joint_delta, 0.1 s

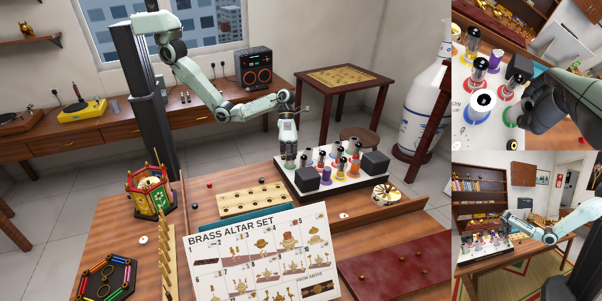R joints 29 34 82 -34 -101 62, 589 -389 133, 1 2 -100, -20 -98 -2, 34, tips 19 29 148, 31 82 150, 7 82 149, -13 52 68. Torso joints 598. Base. Camera 311 -1303 818, -2 83 -56, 99 -5 -10

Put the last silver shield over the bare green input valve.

R502501496500504500485t503532490i498484495m500486495r500499500 B500500500
